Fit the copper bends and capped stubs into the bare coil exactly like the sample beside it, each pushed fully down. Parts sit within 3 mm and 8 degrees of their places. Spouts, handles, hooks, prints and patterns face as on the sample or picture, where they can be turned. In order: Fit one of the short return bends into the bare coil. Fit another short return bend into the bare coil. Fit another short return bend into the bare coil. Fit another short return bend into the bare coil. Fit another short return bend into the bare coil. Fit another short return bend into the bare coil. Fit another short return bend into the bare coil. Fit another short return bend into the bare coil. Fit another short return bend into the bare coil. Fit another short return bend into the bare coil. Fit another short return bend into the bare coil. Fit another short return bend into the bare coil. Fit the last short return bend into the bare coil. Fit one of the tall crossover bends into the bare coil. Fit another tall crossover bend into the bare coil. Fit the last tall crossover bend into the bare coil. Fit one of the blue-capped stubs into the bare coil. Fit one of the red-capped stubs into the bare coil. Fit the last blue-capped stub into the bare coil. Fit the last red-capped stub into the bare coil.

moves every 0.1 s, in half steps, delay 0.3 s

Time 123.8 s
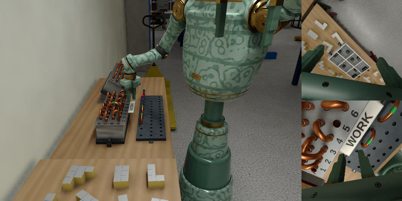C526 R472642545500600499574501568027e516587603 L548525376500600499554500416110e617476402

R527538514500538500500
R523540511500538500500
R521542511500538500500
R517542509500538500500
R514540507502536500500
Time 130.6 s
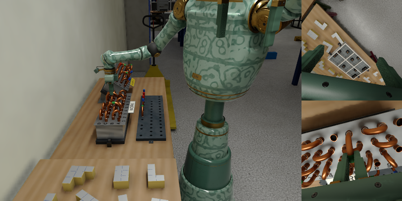C526 R440642568500600498501502600012e504582599 L548526376500600499554500416110e617476402

R502494500
R500476500
R502462502500502500500
R518470505500516498500
R534486508500530498506
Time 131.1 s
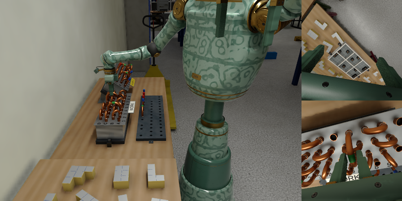C526 R440641568501600498501502600021e504582599 L548525376500600499554500416110e617476402

R543496511500538500500e535508522
R549504511502540500500
R551510511502538498500
R549512511500538498500
R549514513500538500500
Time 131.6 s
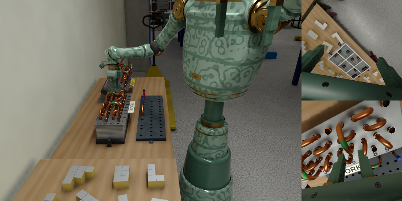C526 R447636569500600499524501597027e508581605 L548525376500600499554500416110e617476402

R549516513500538500500e547510515
R549518511500538500500e548512509
R547520511500538500500e546510507
R545522511500538498500e546510505
R545526511500538498500e546512501
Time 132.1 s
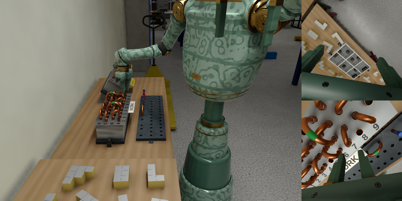C526 R461640573500600499557501582027e521583611 L548525376500600499554500416110e617476402

R543528511502538500500e548512499
R543528511502536500500e548510495
R542530509500536500500e547512491
R538534508500538500500e545512487
R534538508500538500500e541512482
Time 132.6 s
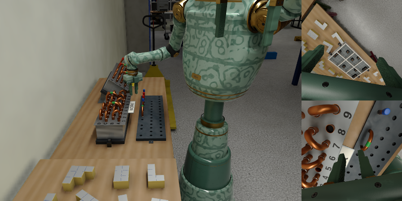C526 R473647575500600500583500556027e534586612 L548525376500600499554500416110e617476402

R532540508500538500500e537512480
R526542508502538498500e531514478
R518542505502536500500e524516473
R510536501500532500500
R506528500500526500500
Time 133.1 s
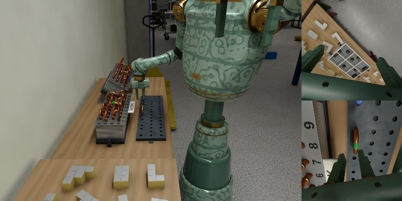C526 R483657578500600500598500522027e546589608 L548525376500600499554500416110e617476402

R502514500500514500500
hold
hold
R500516500502500500496
R500532500502500500492
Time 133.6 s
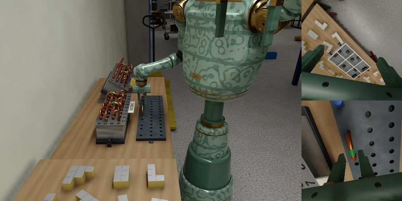C526 R485664578500600500600500499027e550592603 L548525376500600499554500416110e617476402

R500532500
R500522500
hold
R502502500
hold
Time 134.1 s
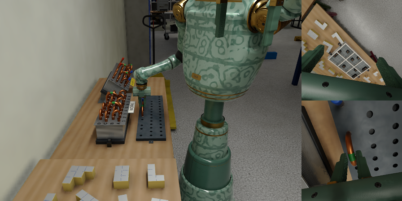C526 R485670578500600501600500499019e549593602 L548525376500600499554500416110e617476402

R500500500500500500482
hold
hold
hold
R500486502
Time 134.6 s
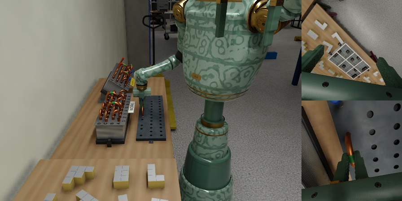C526 R485671578500600501600500499012e549593601 L548525376500600499554500416110e617476402

R500464502
R500442502500494500500
R498424502500484500500e505486522
R494410508500478500500e496482530
R487400515500476500500e483476541
R476400525498476498500e469470548
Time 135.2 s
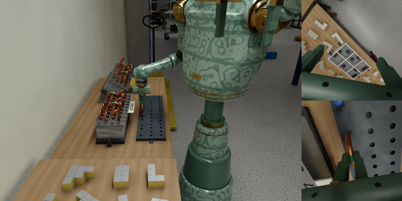C526 R485664578500600501600500501012e550592604 L548525376500600499554500416110e617476402

R462406536498476498500e453464549
R441422542500476498500e437464542
R421448541500476500500e426472526
R408476530500476500500e422484505
R409504514500476500500e423498483
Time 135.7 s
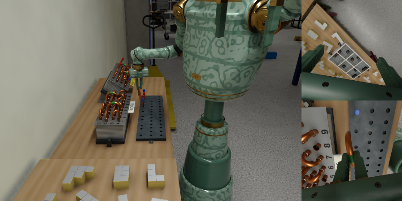C526 R480638584500600500597500523012e544585615 L548525376500600499554500416110e617476402

R424520503500478502500e438506472
R446526497500480502500e458510471
R468522496500486502500
hold
R498502498
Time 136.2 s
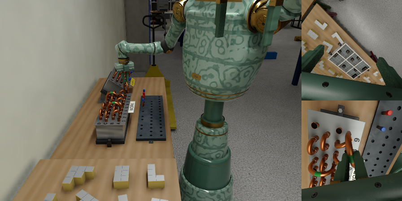C526 R457634590501600500590499544012e524581615 L548525376500600499554499416110e617476402

hold
hold
R500508500
R500514498502500500500
R500516498
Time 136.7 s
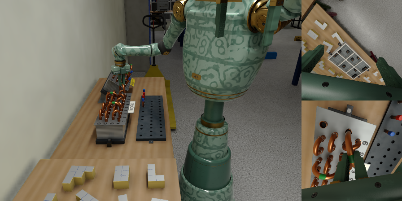C526 R453636590500600500587500550012e521582612 L548525376500600499554500416110e617476402

R500516500
R500516502
R502520500
R502526500
R504526500
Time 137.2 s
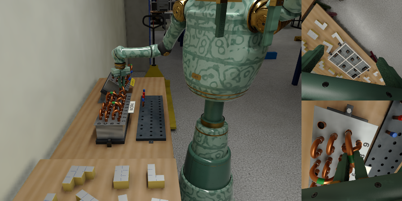C526 R453640589500600501587499550012e521583611 L548525376500600499554500416110e617476402

R504530502
hold
hold
hold
R504532500
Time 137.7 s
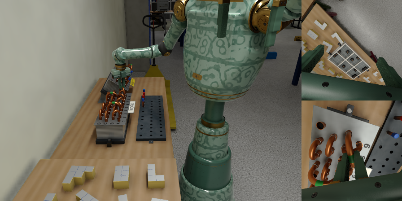C526 R453642589499600501587500550012e521584610 L549526376499600499554500416110e617476402

R504534500
R506536502
R506538502
hold
R506538502500500496500
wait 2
R504520500
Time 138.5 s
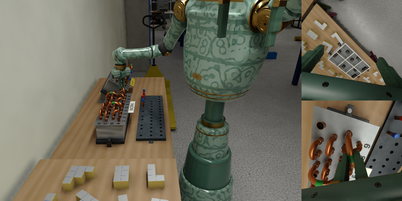C526 R453642589499600501587501550012e521584610 L549526376499600499554500416110e617476402

R502506500500500496510
R500504500e500504494
hold
R502496498
R502492498
R500476500
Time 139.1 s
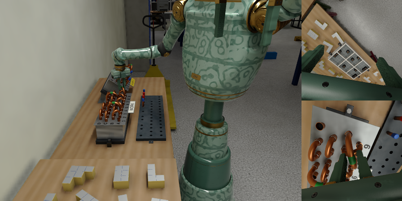C526 R452643590501600501587499550022e521584610 L548525376500600499554499416110e617476402

R504460502
R526462500500510500500
R554478497500520500508
R574502503498524500500e565508514
R579524511498524500500e580514505
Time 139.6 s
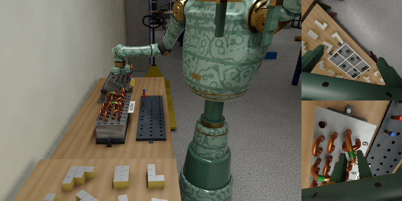C526 R453637589500600501587499549022e521583612 L548525376500600499554499416110e617476402

R577542521500524500500e582514499
R568552530500524498500e578512495
R558560536500524498500
R550566539500524500500
R540568537500524500500
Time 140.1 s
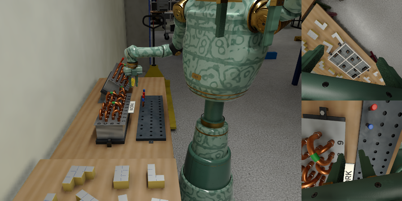C526 R473641592500600500596500528030e539584615 L548525376500600499554500416110e617476402

R530568532502524500500
R521560523502520500500
R511548515500516500500e509512479
R504526506500510500500
hold
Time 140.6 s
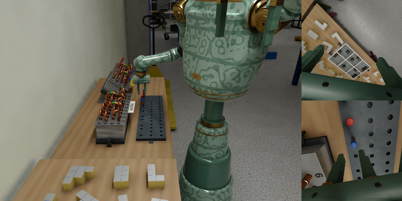C526 R484659602501600500600499506030e553587611 L548525376500600499554500416110e617476402

hold
hold
R500518502502500502497
R502534502502500502492
R502532500
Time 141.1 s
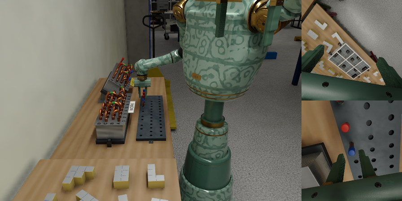C526 R485664603501600500600499500030e554589608 L548525376500600499554500416110e617476402

R500522500
R500510500
hold
hold
R500500500500500500479
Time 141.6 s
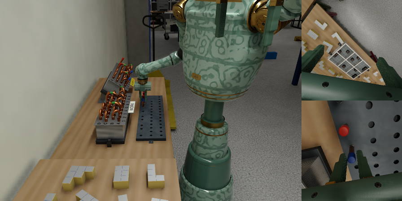C526 R485671603500600501600500500022e553590607 L548525376500600499554500416110e617476402

hold
hold
hold
R500488500
R500466500
R500442496
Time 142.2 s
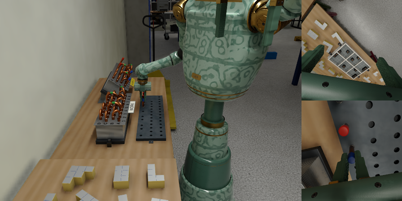C526 R485671603500600501600500500014e552590607 L548525376500600499554500416110e617476402

R497426490e511490513
R491420475e502494508
R487418457e490496507
R480420441e474502504
R474428428e460508498
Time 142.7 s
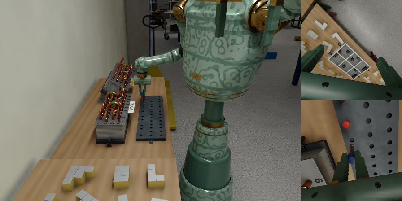C526 R485657601499600501600501500014e555588609 L548525376500600499554499416110e617476402

R473436420498500498500e448510491
R471444414e439510486
R469452412e431510482
R470458408e425510475
R470464404e422508469
